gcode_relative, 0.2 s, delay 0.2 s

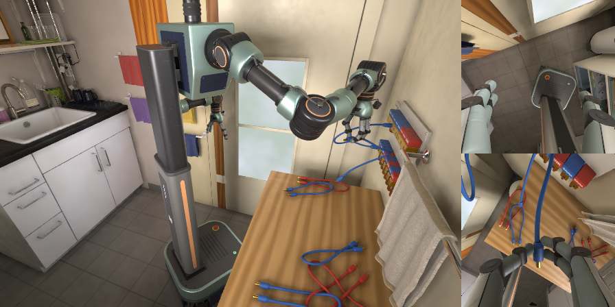R 436 -492 1126, 0 0 -100, -24 -97 0, 10, tips 0 -14 144, 12 12 146, -12 14 146. L 273 254 893, 0 0 -100, 25 -97 0, 126, tips 0 75 145, 12 -74 147, -12 -74 147. Base. Camera -372 -897 1523, 47 72 -51, 83 -55 -2

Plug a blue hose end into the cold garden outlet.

T1 G91 G1 X0.1 Y0.2 Z0.3 A0.0 B0.0 C0.0 S0.0
T2 G91 G1 X-0.1 Y0.3 Z-0.1
M100 (base) 0.6 0.1 0.0
